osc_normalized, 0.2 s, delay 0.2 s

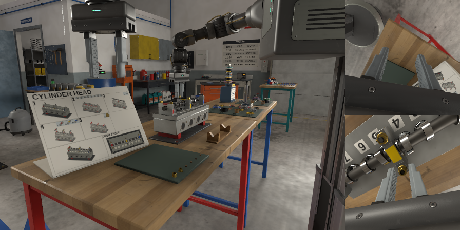R 506 -511 192, 0 0 -100, 53 84 0, 22. L 447 280 335, 0 1 -100, 100 5 0, 48. Base. Camera 196 679 343, 27 -94 -21, -96 -28 0

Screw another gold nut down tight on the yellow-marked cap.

[0.000, 0.000, 0.000, 0.000, 0.000, 0.699, 0.59, 0.000, 0.000, 0.000, 0.000, 0.000, 0.000, 0.14, 0.000, 0.000, 0.000]
